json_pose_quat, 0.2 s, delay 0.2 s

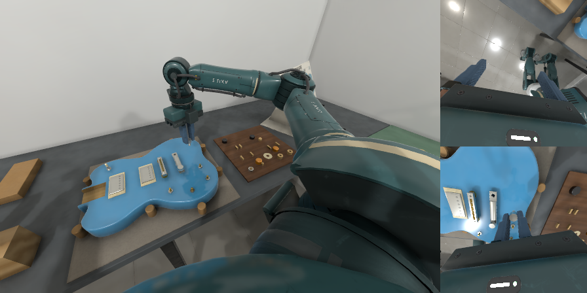R 468 -266 118, 0 1 -100, 10 -100 -1, 17. L 279 369 339, 0 0 -100, 0 -100 0, 110. Base. Head -43 39. Camera 91 -59 420, 56 -53 -63, -69 -73 0
{"right": {"position": [0.468, -0.266, 0.118], "rotation": [0.003, -0.999, -0.048, 0.002], "gripper": 0.017}, "left": {"position": [0.279, 0.369, 0.339], "rotation": [0.000, -1.000, 0.000, 0.000], "gripper": 0.110}, "base": [0.000, 0.000, 0.000], "head": [-0.758, 0.682]}

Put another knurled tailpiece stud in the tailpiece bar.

{"right": {"position": [0.502, -0.219, 0.095], "rotation": [0.003, -0.982, -0.188, -0.001], "gripper": 0.000}, "head": [-0.757, 0.682]}
